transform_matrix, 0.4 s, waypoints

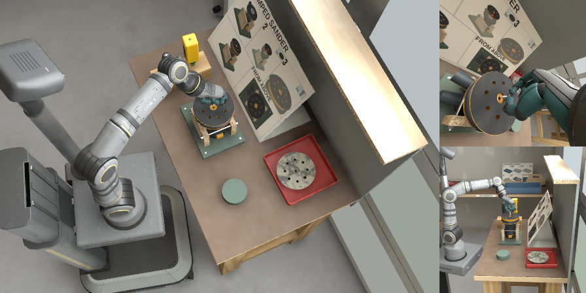R 386 203 202, -3 -13 -99, 98 -17 0, 1, tips 15 28 91, 16 46 92, 5 37 56. Base. Camera 290 -395 1586, 6 32 -95, 99 -16 1
matrix: 0.173 0.985 -0.025 0.386 0.976 -0.174 -0.132 0.203 -0.134 -0.002 -0.991 0.202; gripper: 0.001; thumb: 0.015 0.028 0.091; index: 0.016 0.046 0.092; middle: 0.005 0.037 0.056
base: 0.000 0.000 0.000

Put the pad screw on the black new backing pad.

matrix: 0.171 0.985 -0.028 0.386 0.976 -0.173 -0.130 0.204 -0.133 -0.005 -0.991 0.200; gripper: 0.000; thumb: 0.015 0.032 0.089; index: 0.016 0.042 0.090
